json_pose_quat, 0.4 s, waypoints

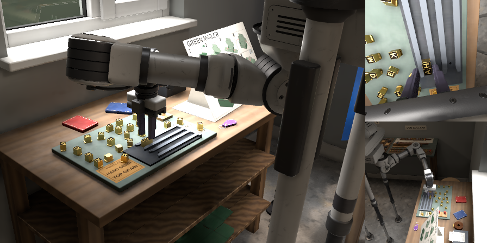R 668 -33 66, 0 0 -100, -100 -9 0, 28. Base. Camera -117 678 618, 60 -67 -44, -73 -68 3
{"arm": {"position": [0.668, -0.033, 0.066], "rotation": [0.002, -0.738, 0.675, -0.001], "gripper": 0.028}, "base": [0.000, 0.000, 0.000]}

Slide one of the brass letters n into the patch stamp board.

{"arm": {"position": [0.697, -0.184, 0.070], "rotation": [0.002, -0.877, 0.481, 0.002]}}
